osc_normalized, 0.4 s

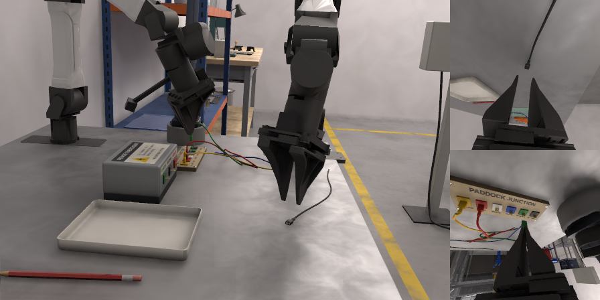R 126 21 923, -21 42 -88, -88 -48 -2, 3. L 456 230 905, 35 -21 -91, 52 85 0, 24. Camera 1118 141 1168, -96 -3 -28, -5 100 4

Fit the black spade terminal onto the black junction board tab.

[0.001, 0.015, -0.078, -0.004, 0.015, -0.008, 1.00, 0.033, -0.007, -0.171, 0.002, 0.003, 0.010, 0.37]
